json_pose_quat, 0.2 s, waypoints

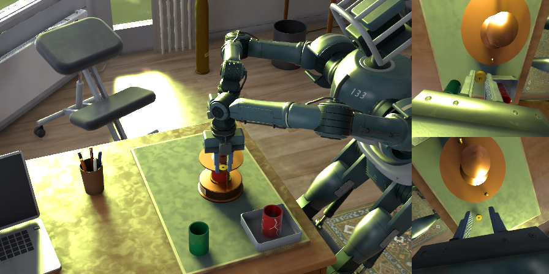R 466 -128 904, 18 8 -98, 96 -25 15, 38. L 528 41 910, 0 1 -100, -98 21 0, 25. Base. Camera 1007 1242 1973, -27 -76 -59, -94 34 0
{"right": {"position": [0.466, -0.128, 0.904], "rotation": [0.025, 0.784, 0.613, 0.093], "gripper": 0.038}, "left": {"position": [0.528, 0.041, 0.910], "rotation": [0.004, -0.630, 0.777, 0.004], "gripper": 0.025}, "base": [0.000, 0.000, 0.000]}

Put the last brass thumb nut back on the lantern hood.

{"right": {"position": [0.462, -0.140, 0.887], "rotation": [0.027, 0.734, 0.675, 0.073]}, "left": {"position": [0.516, 0.028, 0.931], "rotation": [0.003, -0.686, 0.728, 0.004], "gripper": 0.017}, "base": [0.000, 0.000, 0.001]}
